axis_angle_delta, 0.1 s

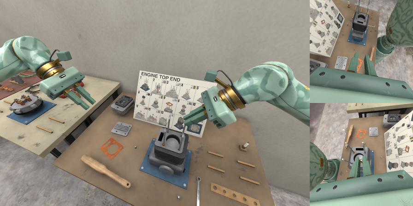R 425 -107 278, 8 67 -74, 100 -10 1, 9. L 480 230 302, -22 -63 -74, -94 33 0, 19. Base. Head 0 41. Camera 181 0 568, 75 0 -66, 0 -100 0

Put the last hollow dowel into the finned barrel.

right position: 0.0 0.0 -2.5; rotation: 0.27 -0.96 -0.08 0.1; gripper: 0.0
left position: 0.0 0.0 0.0
base: 0.0 0.0 0.0
